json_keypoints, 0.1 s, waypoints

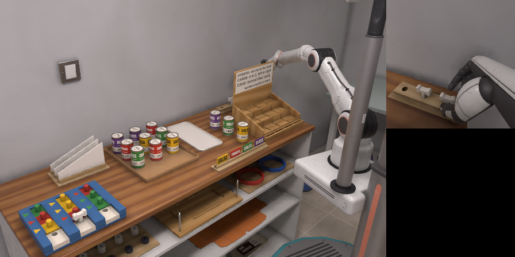R 862 30 71, -6 46 -88, 96 26 7, 22, tips 22 37 176, 22 98 178, 9 62 105, -14 57 94, -30 55 85. Base. Camera -848 1137 820, 82 -38 -44, -42 -91 0
{"arm": {"points": [870.0, -26.0, 176.9, 842.4, 24.1, 69.4, 882.6, 35.2, 72.4], "thumb": [21.8, 36.7, 176.2], "index": [21.8, 97.7, 177.9], "middle": [8.7, 61.8, 105.1], "ring": [-13.9, 56.9, 93.8], "little": [-30.0, 55.4, 84.8]}, "base": [0.0, 0.0, 0.000]}

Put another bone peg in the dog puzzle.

{"arm": {"points": [869.8, -25.7, 167.1, 844.8, 24.8, 59.5, 880.1, 34.6, 62.2], "thumb": [20.8, 39.3, 176.2], "index": [21.3, 92.4, 178.0], "middle": [8.3, 62.3, 104.8], "ring": [-13.9, 56.8, 93.7], "little": [-30.4, 55.1, 84.8]}, "base": [-0.1, -0.5, 0.000]}
